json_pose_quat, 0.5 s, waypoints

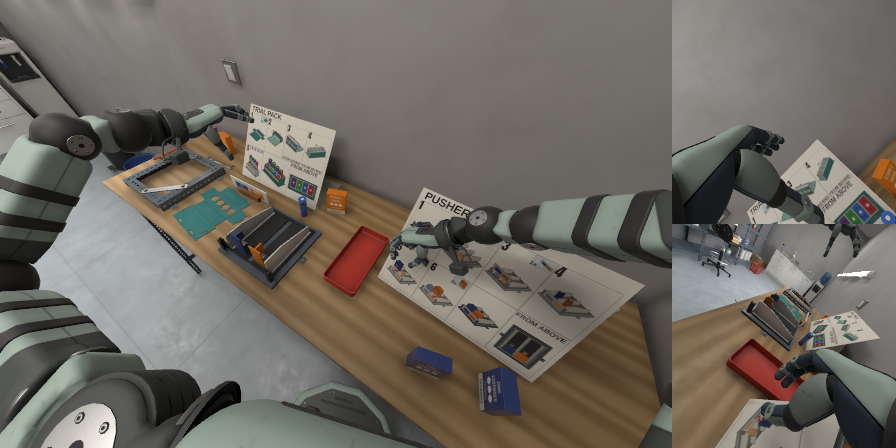R 459 -73 159, -14 11 -98, 43 90 4, 30, tips 12 18 104, 20 61 105, 5 61 105, -8 34 56. L 565 357 370, 51 -33 -79, -74 31 -60, 81, tips 13 10 103, 18 -89 104, 3 -90 105, -11 -90 102. Base. Camera 132 22 635, 64 15 -76, 23 -97 0
{"right": {"position": [0.459, -0.073, 0.159], "rotation": [0.081, -0.219, -0.972, -0.040], "gripper": 0.030, "thumb": [0.012, 0.018, 0.104], "index": [0.020, 0.061, 0.105], "middle": [0.005, 0.061, 0.105], "ring": [-0.008, 0.034, 0.056]}, "left": {"position": [0.565, 0.357, 0.370], "rotation": [0.133, -0.510, 0.798, -0.291], "gripper": 0.081, "thumb": [0.013, 0.010, 0.103], "index": [0.018, -0.089, 0.104], "middle": [0.003, -0.090, 0.105], "ring": [-0.011, -0.090, 0.102]}, "base": [0.000, 0.000, 0.000]}

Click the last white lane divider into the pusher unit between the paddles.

{"right": {"position": [0.471, -0.133, 0.291], "rotation": [0.081, -0.218, -0.972, -0.041]}, "left": {"position": [0.564, 0.355, 0.371], "rotation": [0.134, -0.509, 0.799, -0.290]}}
